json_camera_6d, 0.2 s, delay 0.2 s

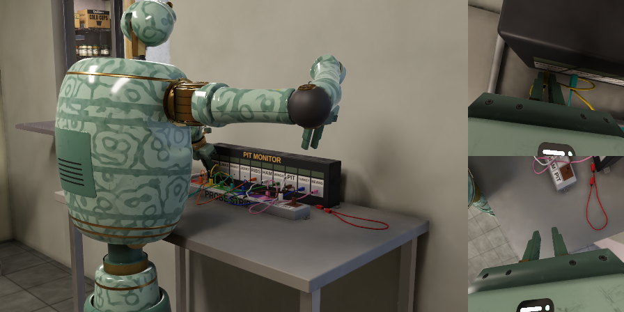R 211 -33 1460, -17 90 40, 83 -9 55, 23. L -95 53 2125, 35 79 50, 72 12 -69, 11. Base. Camera 1311, 0 -98 -18
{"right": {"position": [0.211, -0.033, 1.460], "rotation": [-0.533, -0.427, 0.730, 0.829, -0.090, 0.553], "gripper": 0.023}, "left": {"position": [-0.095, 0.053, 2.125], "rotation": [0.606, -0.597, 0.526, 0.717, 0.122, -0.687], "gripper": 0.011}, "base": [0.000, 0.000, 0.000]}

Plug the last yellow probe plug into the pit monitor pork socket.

{"right": {"position": [0.211, -0.032, 1.460], "rotation": [-0.533, -0.427, 0.730, 0.829, -0.089, 0.553], "gripper": 0.023}, "left": {"position": [-0.091, 0.051, 2.129], "rotation": [0.604, -0.603, 0.522, 0.717, 0.124, -0.686], "gripper": 0.000}, "base": [0.000, 0.000, 0.000]}
